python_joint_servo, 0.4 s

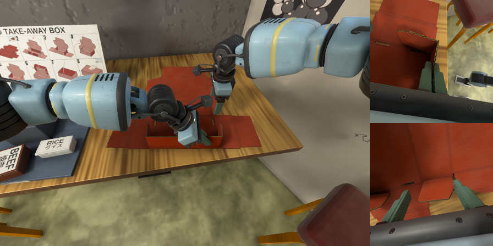R joints 140 12 -126 65 -65 64 -48, 663 -119 63, 11 2 -99, 99 3 11, 84. L joints 123 21 -102 100 -84 41 -15, 491 -71 51, 1 -61 -80, -100 -1 0, 3. Torso joints 291. Base. Head 0 50. Camera 225 0 457, 64 0 -77, 0 -100 0
right.servo_j([2.437, 0.218, -2.191, 1.133, -1.137, 1.110, -0.834])
right.gripper.move(0.084)
left.servo_j([2.148, 0.366, -1.780, 1.740, -1.467, 0.723, -0.265])
left.gripper.move(0.003)
torso.move(0.291)
base.move(0.000, 0.000, 0.000)
head.move(0.000, 0.874)

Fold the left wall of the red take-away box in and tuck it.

right.servo_j([2.491, 0.263, -2.176, 1.249, -1.103, 1.166, -0.789])
left.servo_j([2.139, 0.365, -1.787, 1.734, -1.478, 0.712, -0.257])
left.gripper.move(0.000)
